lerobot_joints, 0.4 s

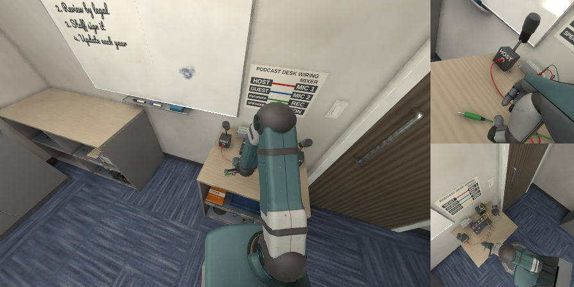R joints -3 40 133 -32 12, 510 48 61, 4 12 -99, 99 -10 3, 12, tips 18 27 106, 18 66 108, 6 43 74. Torso joints 713. Base. Camera 19 172 844, 67 -1 -74, -2 -100 0
{"j1.pos": -3.4, "j2.pos": 40.4, "j3.pos": 132.7, "j4.pos": -32.2, "j5.pos": 11.6, "grip.pos": 13, "thumb_x.pos": 17.5, "thumb_y.pos": 27.4, "thumb_z.pos": 106.3, "index_x.pos": 17.5, "index_y.pos": 66.0, "index_z.pos": 107.9, "middle_x.pos": 6.4, "middle_y.pos": 43.3, "middle_z.pos": 74.0, "t1.pos": 712.8, "forward.pos": 0.0, "left.pos": 0.0, "turn_left.pos": 0.0}

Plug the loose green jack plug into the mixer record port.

{"j1.pos": -3.9, "j2.pos": 41.8, "j3.pos": 132.7, "j4.pos": -34.0, "j5.pos": 13.7, "grip.pos": 14, "thumb_x.pos": 17.2, "thumb_y.pos": 27.2, "thumb_z.pos": 106.6, "index_x.pos": 17.5, "index_y.pos": 67.0, "index_z.pos": 107.9, "middle_x.pos": 6.5, "middle_y.pos": 43.7, "middle_z.pos": 73.5, "t1.pos": 712.7, "forward.pos": -0.1, "left.pos": 0.0, "turn_left.pos": 0.0}
